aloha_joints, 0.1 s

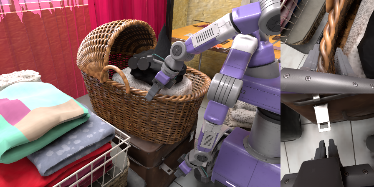R joints -3 113 -29 80 75 -19 29, 312 -261 252, 2 -44 -90, -100 -3 0, 10. L joints -47 81 17 68 120 -28 25, 364 -397 646, 26 -43 -87, -94 -31 -13, 38. Torso joints 15. Camera 965 124 1081, -63 -62 -47, -70 72 -1
[-0.828, 1.421, 0.294, 1.194, 2.096, -0.487, 0.437, 0.41, -0.056, 1.966, -0.511, 1.396, 1.303, -0.325, 0.501, 0.11, 0.015]

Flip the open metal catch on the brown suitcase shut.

[-0.817, 1.439, 0.305, 1.177, 2.096, -0.487, 0.410, 0.21, -0.055, 1.967, -0.512, 1.394, 1.307, -0.323, 0.496, 0.11, 0.015]
